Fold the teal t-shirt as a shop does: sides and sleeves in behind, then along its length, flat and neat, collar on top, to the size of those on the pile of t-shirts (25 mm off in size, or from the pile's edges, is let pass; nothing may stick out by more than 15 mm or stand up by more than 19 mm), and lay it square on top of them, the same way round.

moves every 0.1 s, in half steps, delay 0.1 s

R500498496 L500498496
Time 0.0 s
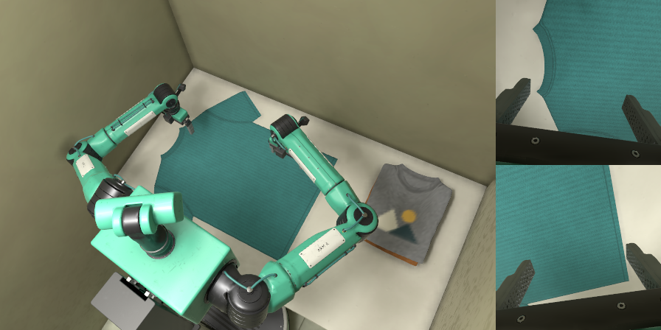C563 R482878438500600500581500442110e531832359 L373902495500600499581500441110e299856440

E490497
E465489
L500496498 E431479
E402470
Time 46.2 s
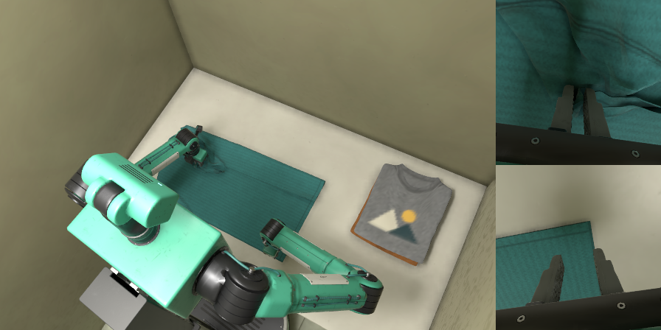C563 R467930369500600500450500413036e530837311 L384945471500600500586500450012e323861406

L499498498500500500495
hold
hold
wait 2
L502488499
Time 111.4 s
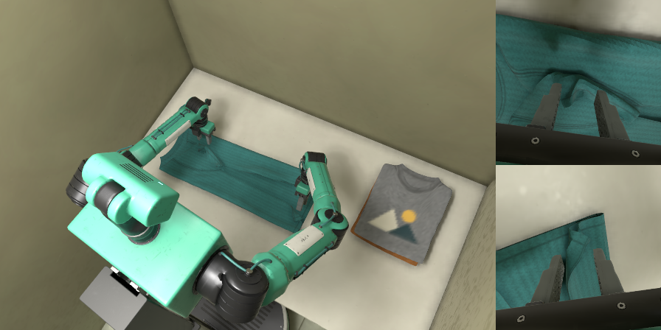C563 R491930410474585454458447427036e510834356 L392931492493599488586500450040e339855427

hold
hold
R499498496504494499514 L499498496502500499504
R498500494507488500500 L496500495
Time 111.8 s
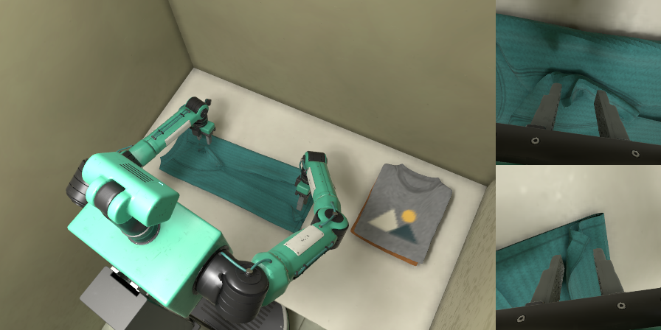C563 R491930410474585454458447426036e510834357 L392931492493599488586500450040e339855427

R500500493510484500500 L495500494502500499500
R498502494510482500500 L496498491504500499500
R497502492511480502500 L494498492506500498500
R497500492513478501500 L494500492
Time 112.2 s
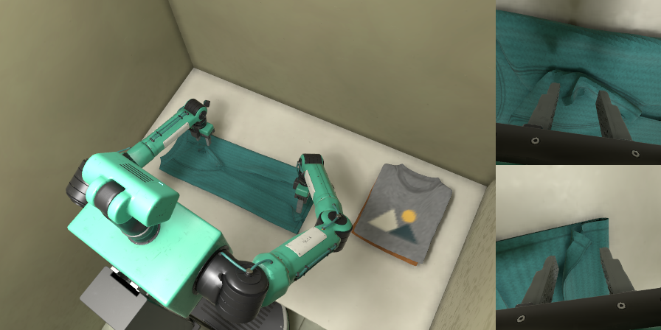C563 R490931409479588457468453418050e513833354 L391932490494599490587500450044e337856426

R499500491513476501500 L494500492503500498500
R497502492513474501500 L494498492505500496500
R497502492514474499500 L491498491505500496500
R497500492516474501500 L491500491503500498500
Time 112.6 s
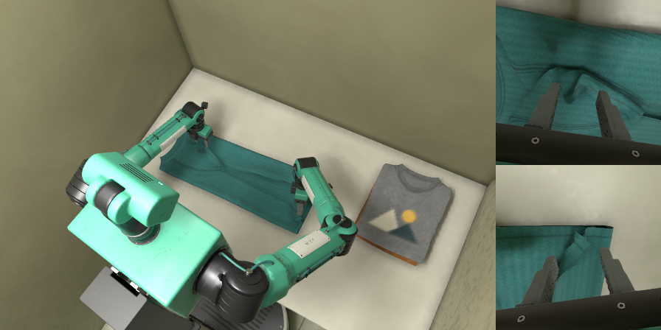C563 R490931408487592463485462409050e516833351 L389932489496600493586500450044e333856423

R497500492516474501500 L493500490504500499500
R498502494516472501500 L496500491506500498500
R497502492517472500500 L494500492505500496500
R497502492516472498500 L494500492503500498500
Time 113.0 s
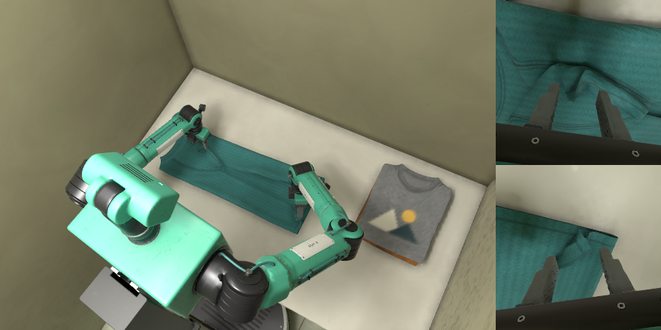C563 R489932407493596473505473404050e520832347 L388933488498600497586500450044e330857421

R495502494514472499500 L493500490503500498500
R497502492514474502500 L494500492503500498500
R497502492514476502500 L496498495503500498500
R495500494514474499500 L498498494
